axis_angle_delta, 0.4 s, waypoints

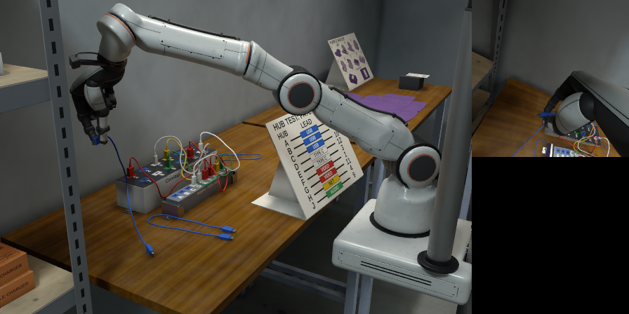R 720 423 1156, -6 -1 -100, 98 -21 -5, 0, tips 17 47 177, 25 71 175, 9 64 89, -15 60 79, -31 60 72. Base. Camera -199 1270 1560, 49 -80 -36, -85 -52 1

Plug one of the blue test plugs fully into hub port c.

position: 1.1 -9.9 -11.1; rotation: -0.93 -0.32 -0.19 6.3; thumb: 0.2 1.6 -0.4; index: 0.1 -1.3 -0.5; middle: 0.0 -0.1 0.1; ring: 0.0 0.0 0.0; little: 0.1 0.0 0.0
